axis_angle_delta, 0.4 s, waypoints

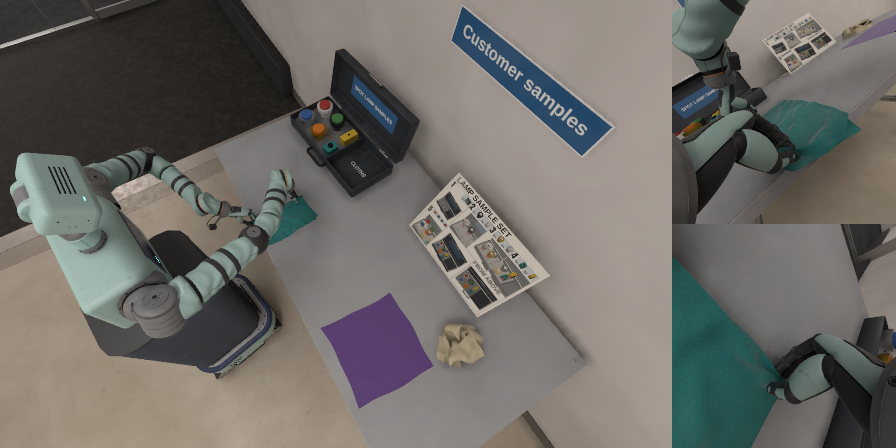R 587 12 23, 15 -43 -89, 26 89 -38, 15, tips 13 26 104, 17 53 105, 3 54 105. L 387 32 21, 11 -36 -93, -90 36 -25, 0, tips 13 -37 102, 17 -47 105, 4 -46 104. Base. Camera 287 -636 1207, 27 34 -90, 76 -65 -2

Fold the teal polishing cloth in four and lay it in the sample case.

right position: 0.1 0.2 0.1; gripper: 2.6; thumb: 0.0 -0.6 0.0; index: 0.0 0.6 0.0; middle: 0.0 0.6 0.0
left position: 0.0 0.0 0.0; thumb: 0.2 -1.0 -0.4; index: -0.1 1.0 -0.4; middle: 0.0 0.3 -0.1
base: 0.0 0.0 0.0
